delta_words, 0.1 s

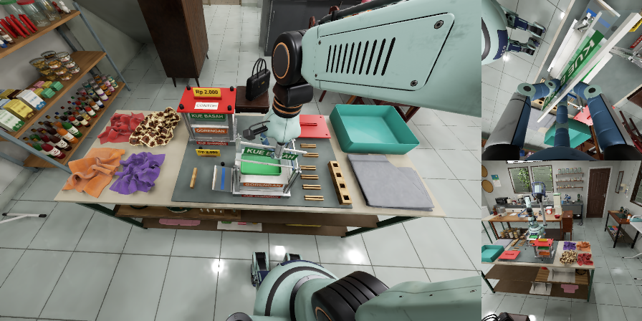R 96 378 278, -1 100 -2, 4 2 100, 0, tips 0 -10 145, 5 4 145, -5 4 145. Base. Camera 1507, 0 84 55, 100 0 0

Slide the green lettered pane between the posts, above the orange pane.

R right 0 tipright 1 open 17t500520488i478485481m522486482 B500500500
